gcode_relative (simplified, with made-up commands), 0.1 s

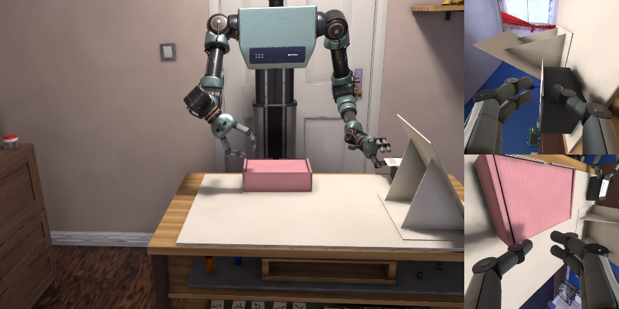R 585 -126 150, 11 68 -72, 3 72 69, 25, tips 0 -22 145, 12 20 147, -12 20 147. L 486 355 85, 98 19 0, 0 0 -100, 26, tips 0 22 145, 12 -21 146, -12 -21 146. Base. Camera 1951 -109 592, -95 -5 -32, -4 100 -3

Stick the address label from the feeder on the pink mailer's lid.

T1 G91 G1 X0.0 Y0.0 Z0.0 A0.0 B0.0 C0.0 S24.8
T2 G91 G1 X8.8 Y1.5 Z0.0 A0.0 B0.0 C0.0 S26.6
